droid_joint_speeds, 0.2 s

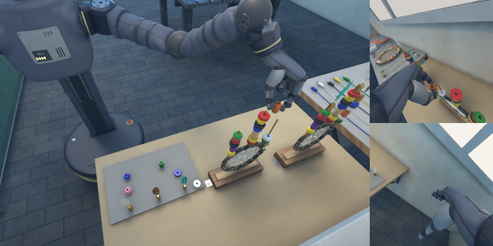R joints 99 51 -67 108 -107 95 -127, 540 -220 1035, 0 0 -100, 100 0 0, 96, tips 15 -12 123, 21 106 124, 4 106 125, -13 107 122, -28 104 102. L joints 79 39 -20 54 21 -89 48, 697 535 1022, 29 -18 -94, -54 -84 0, 6, tips 15 -31 124, 16 -59 125, 7 -45 62, -10 -43 55, -22 -42 51. Torso joints 549. Base. Camera 907 179 1362, -57 27 -77, 41 91 2

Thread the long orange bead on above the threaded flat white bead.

[-0.01, 0.00, 0.00, -0.01, 0.00, -0.01, -0.01, 0.00, 0.000, 0.000, 0.000, 0.000, 0.000, 0.000, 0.000, 0.000, 0.000, 0.000, 0.000, 0.000, 0.000, 0.000, 0.000, 0.14, -0.12, -0.05, -0.30, -0.05, 0.12, -0.03, 1.00, 0.000, 0.000, 0.000, 0.000, 0.000, 0.000, 0.000, 0.000, 0.000, 0.000, 0.000, 0.000, 0.000, 0.000, 0.000, 0.000, 0.000, 0.000, 0.00]
